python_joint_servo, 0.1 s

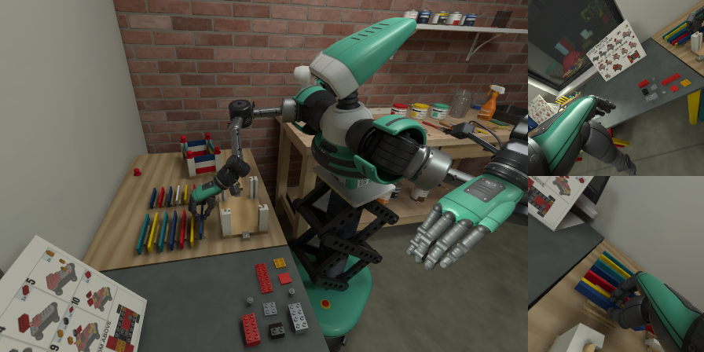R joints 98 25 -101 100 38 -79 96, 582 -27 823, 14 -3 -99, 97 -18 14, 3, tips 15 38 124, 23 56 125, 6 55 126, -9 40 60, -21 40 54. L joints 122 135 -64 128 107 -94 -3, 233 483 1068, 0 1 -100, -100 -1 0, 96, tips 15 12 123, 21 -106 124, 4 -106 125, -13 -107 122, -28 -104 102. Torso joints 185. Base. Camera 651 649 1385, -34 -78 -52, -92 38 3
right.servo_j([1.704, 0.444, -1.768, 1.747, 0.663, -1.376, 1.672])
right.gripper.move(0.003)
right.move_thumb(0.015, 0.038, 0.124)
right.move_index(0.023, 0.056, 0.125)
right.move_middle(0.006, 0.055, 0.126)
right.move_ring(-0.009, 0.040, 0.060)
right.move_little(-0.021, 0.040, 0.054)
left.servo_j([2.127, 2.351, -1.115, 2.234, 1.871, -1.637, -0.060])
left.gripper.move(0.096)
left.move_thumb(0.015, 0.012, 0.123)
left.move_index(0.021, -0.106, 0.124)
left.move_middle(0.004, -0.106, 0.125)
left.move_ring(-0.013, -0.107, 0.122)
left.move_little(-0.028, -0.104, 0.102)
torso.move(0.185)
base.move(0.000, 0.000, 0.000)

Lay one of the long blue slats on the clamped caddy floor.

right.servo_j([1.786, 0.472, -1.711, 1.812, 0.757, -1.446, 1.629])
right.gripper.move(0.000)
right.move_thumb(0.017, 0.055, 0.118)
right.move_index(0.022, 0.048, 0.122)
right.move_middle(0.005, 0.047, 0.122)
right.move_ring(-0.009, 0.040, 0.059)
right.move_little(-0.021, 0.040, 0.053)
left.servo_j([2.127, 2.349, -1.111, 2.232, 1.873, -1.639, -0.059])
torso.move(0.184)
